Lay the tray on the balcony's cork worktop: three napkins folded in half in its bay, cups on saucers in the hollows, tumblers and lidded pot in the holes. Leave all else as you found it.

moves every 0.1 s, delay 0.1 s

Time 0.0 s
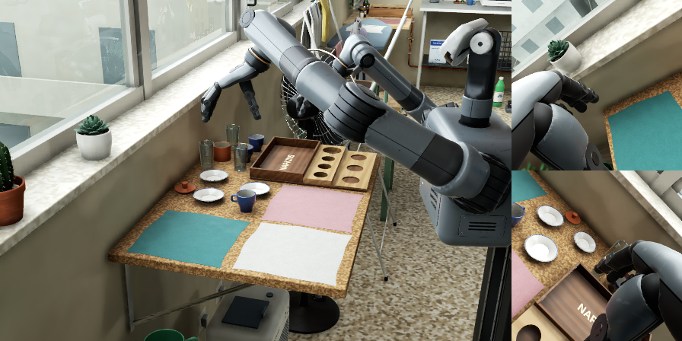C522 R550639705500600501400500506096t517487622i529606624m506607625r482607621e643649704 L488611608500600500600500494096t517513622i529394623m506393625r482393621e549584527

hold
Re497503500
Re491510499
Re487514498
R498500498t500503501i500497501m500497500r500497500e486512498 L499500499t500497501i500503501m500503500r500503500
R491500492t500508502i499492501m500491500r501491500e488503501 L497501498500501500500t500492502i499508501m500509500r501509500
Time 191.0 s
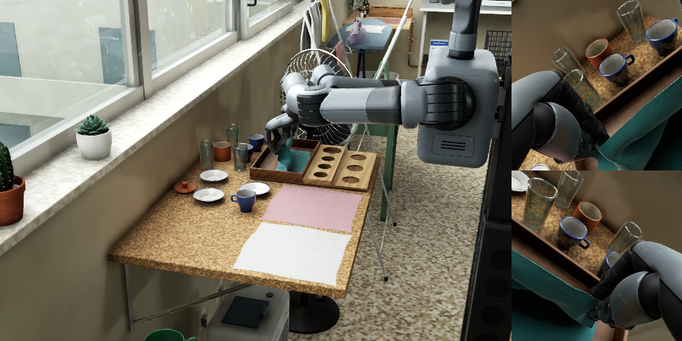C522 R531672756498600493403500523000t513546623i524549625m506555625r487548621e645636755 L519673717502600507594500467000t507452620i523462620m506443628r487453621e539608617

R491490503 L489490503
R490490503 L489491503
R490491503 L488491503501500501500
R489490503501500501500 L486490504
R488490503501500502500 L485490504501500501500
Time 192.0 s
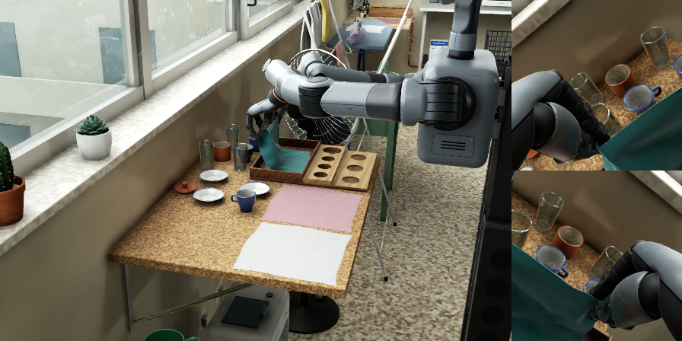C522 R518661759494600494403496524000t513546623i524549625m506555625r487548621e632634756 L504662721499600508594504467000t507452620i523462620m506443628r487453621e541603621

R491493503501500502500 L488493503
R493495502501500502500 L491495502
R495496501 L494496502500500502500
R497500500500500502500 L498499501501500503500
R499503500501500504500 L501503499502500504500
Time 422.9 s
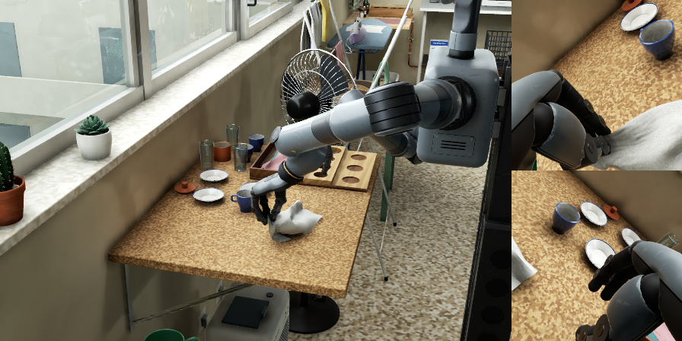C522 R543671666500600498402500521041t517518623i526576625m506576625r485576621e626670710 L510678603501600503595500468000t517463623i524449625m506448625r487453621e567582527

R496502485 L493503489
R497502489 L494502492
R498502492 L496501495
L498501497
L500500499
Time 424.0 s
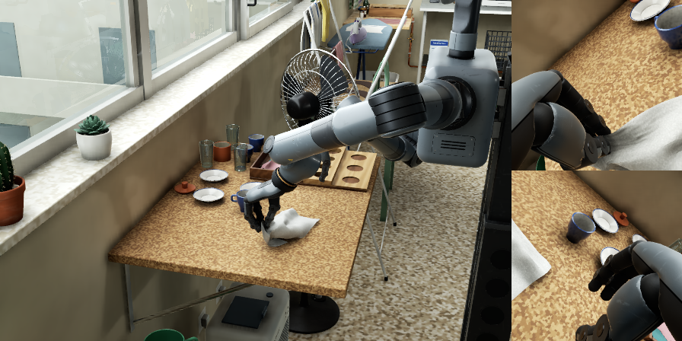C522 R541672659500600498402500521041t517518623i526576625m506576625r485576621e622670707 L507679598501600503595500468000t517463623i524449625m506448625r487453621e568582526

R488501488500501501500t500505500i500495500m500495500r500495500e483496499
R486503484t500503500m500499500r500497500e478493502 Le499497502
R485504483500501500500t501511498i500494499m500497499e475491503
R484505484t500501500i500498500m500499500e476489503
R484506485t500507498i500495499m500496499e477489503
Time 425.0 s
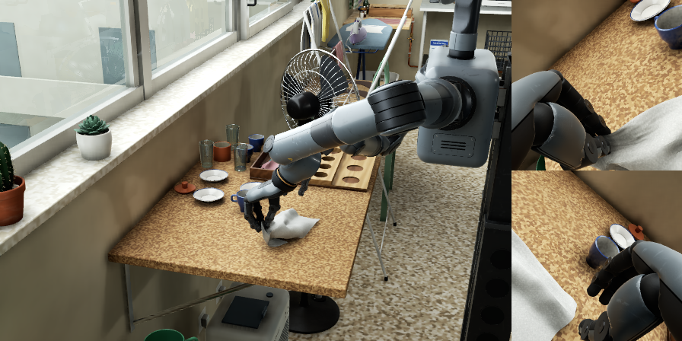C522 R526677643499600498403500523029t517524623i526569624m506570624r485570621e599659708 L507679598501600503595500468000t517463623i524449625m506448625r487453621e568581526

R487510490e487492498
R489510491e492496495
R491507493
R494505496
R497503498
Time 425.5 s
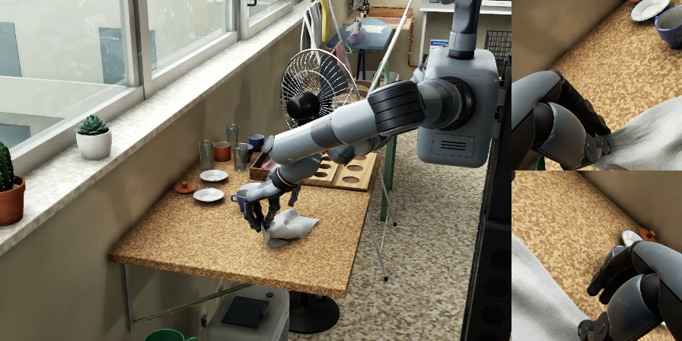C522 R519682638499600497403500523029t517524623i526569624m506570625r485570621e594657706 L507679598501600503595500468000t517463623i524449625m506448625r487453621e568582526

hold
hold
R501501500
R501504500
R500507501
R500508501
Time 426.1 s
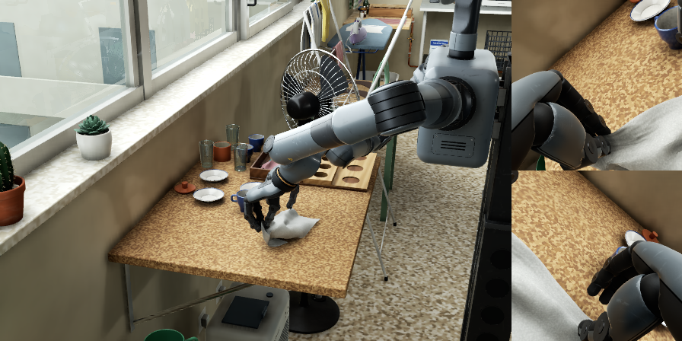C522 R519684638499600497403500523029t517524623i526569624m506570625r485570621e595657706 L507679598501600503595500468000t517463623i524449625m506448625r487453621e568582526

R500508500
R500508500
R500508500
R500507500
R500505500
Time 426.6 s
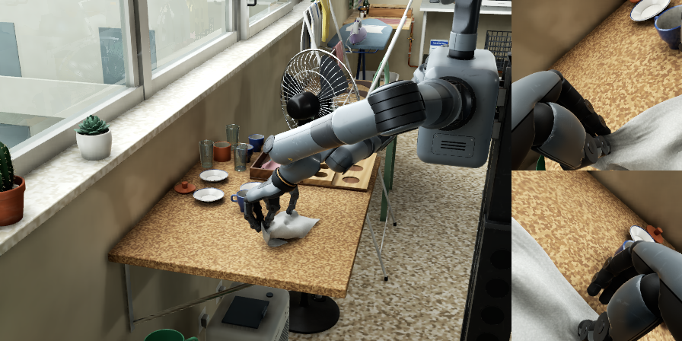C522 R519689638499600497403500523029t517524623i526569624m506570625r485570621e596658706 L507679598501600503595500468000t517463623i524449625m506448625r487453621e568582526

R500503500
hold
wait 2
R501500500
R501501500
R500502500
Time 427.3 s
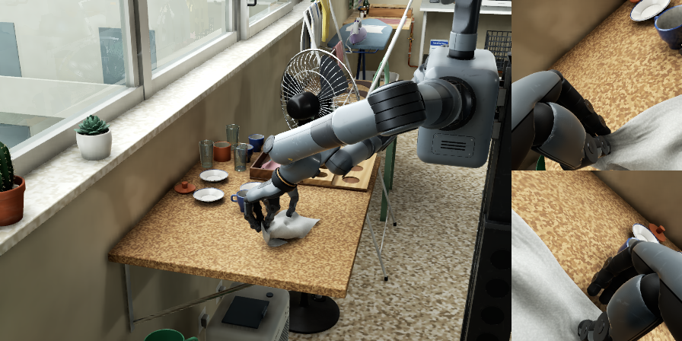C522 R519690638499600497403500523029t517524623i526569624m506570625r485570621e596658706 L507679598501600503595500468000t517463623i524449625m506448625r487453621e568582526

hold
R500501500
R500501500
R500502500
R500502500
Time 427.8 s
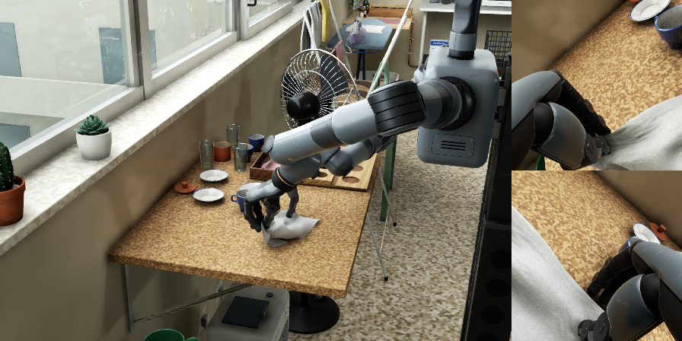C522 R519691638499600497403500523029t517524623i526569624m506570625r485570621e596658706 L507679598501600503595500468000t517463623i524449625m506448625r487453621e568582526

hold
hold
hold
R500501500
hold
R501502500
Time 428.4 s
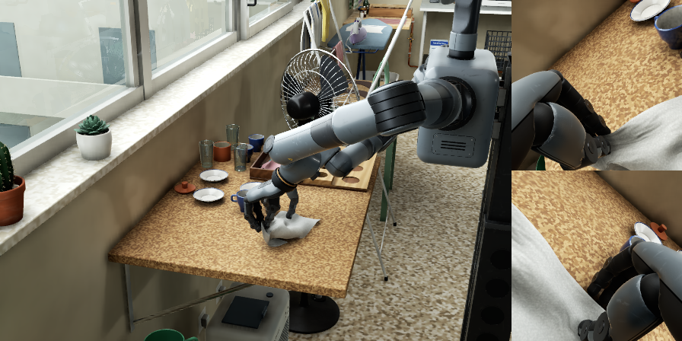C522 R519691638499600497403500523029t517524623i526569624m506570625r485570621e596658706 L507679598501600503595500468000t517463623i524449625m506448625r487453621e568582526

hold
Rt500500501
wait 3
Rt500499500
hold
Rt500503500i500499500m500497500r500497500
Rt500505500i500497500m500495500r500494500
R500501501m500495500
Rt500506500i500496501m500495500r501494500
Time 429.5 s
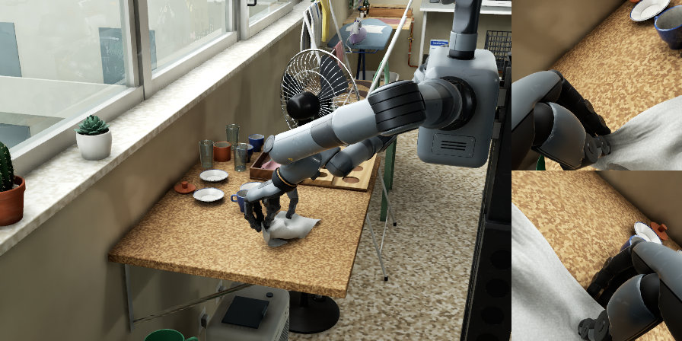C522 R519691637499600497403500523024t517526624i525568624m506567625r486566621e596658706 L507679598501600503595500468000t517463623i524449625m506448625r487453621e568582526

Rt500506500i500497501m500495500r501494500
Rt500506499i500496500m500495500r501494500
Rt500507500i499493500m500495500r501494500
Rt500507500i499493500m500495500r501494500
Rt500506500i499494500m500495500r501494500
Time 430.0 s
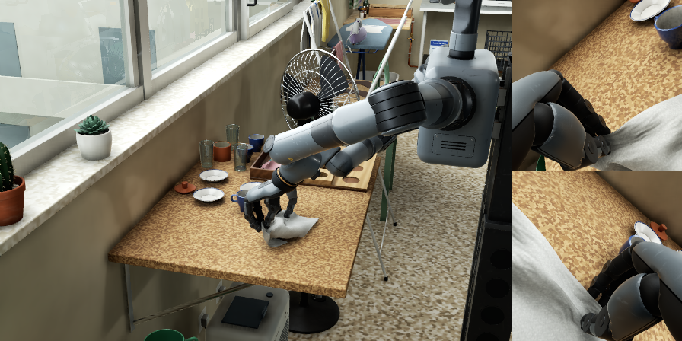C522 R519691638499600497403500523012t517532624i525561625m506559625r487557621e596658706 L507679598501600503595500468000t517463623i524449625m506448625r487453621e568582526

Rt500508499i499493499m500495500r501494499
Rt500509499i499493500m500494500r501494499
R499501500t500504499i499493500m500494500r500495500
Ri499493499m500494500
Rt501506498i500495498m500499499r500498500
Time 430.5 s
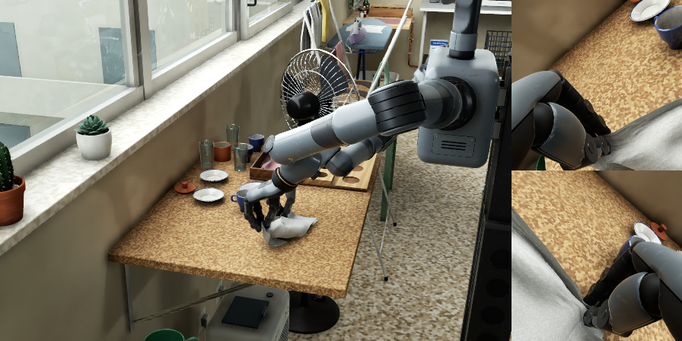C522 R519691638499600497403500523000t516537625i524554626m506552625r487549621e596658706 L507679598501600503595500468000t517463623i524449625m506448625r487453621e568582526

Rt502511497i500494498m500499498
Rt502515496i499494498m500499498
Rt502515496m500498499
R501501500
Rt502514496
R501501500
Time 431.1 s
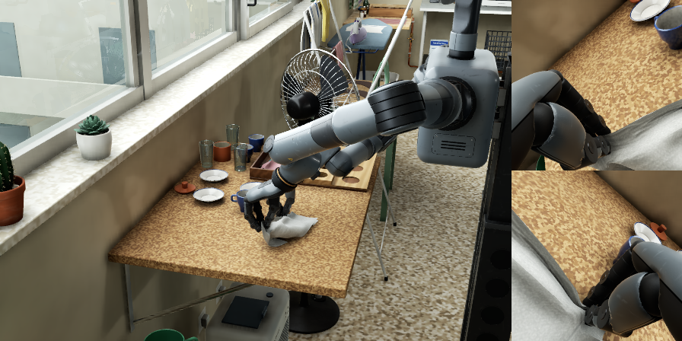C522 R519691638499600497403500523000t516538624i524552625m506552625r487548621e596658706 L507679598501600503595500468000t517463623i524449625m506448625r487453621e568582526

R502501500
hold
R502501499
hold
R502501499i499492497
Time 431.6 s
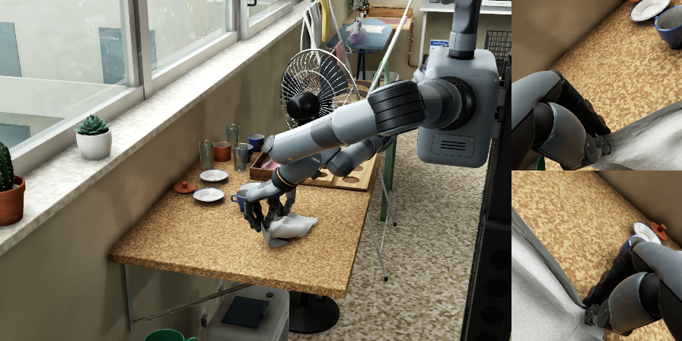C522 R520691637499600497403500523000t516538624i524552625m506552625r487548621e597658706 L507679598501600503595500468000t517463623i524449625m506448625r487453621e568582526

R502501500
R502501500
R502501499
R502501499m500496498
hold
